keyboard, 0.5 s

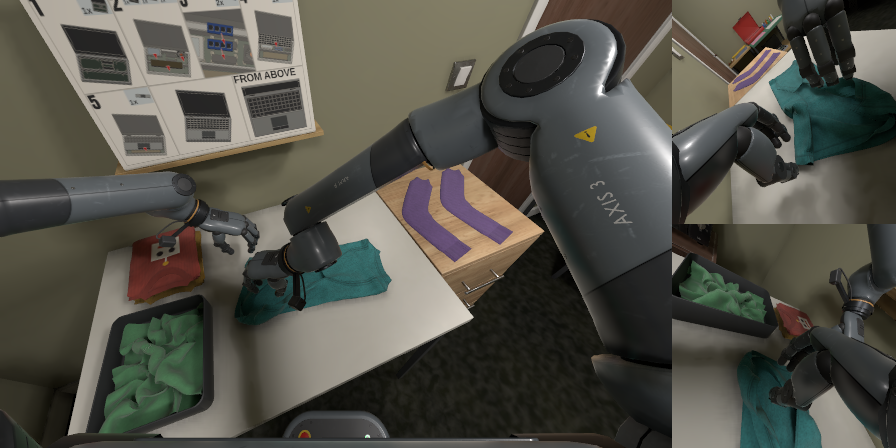R -159 536 272, -11 99 2, -96 -11 26, 36, tips 17 21 124, 26 73 125, 6 74 125, -15 73 121. L -259 553 399, 0 100 0, -97 0 -25, 34, tips 17 -22 124, 26 -72 125, 6 -72 125, -15 -72 121. Base. Head 0 49. Camera 639, 0 75 66, 100 0 0

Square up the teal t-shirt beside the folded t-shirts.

R> a11 f13 s4 k2 e13 l3 L> d6 f13 s2 e5
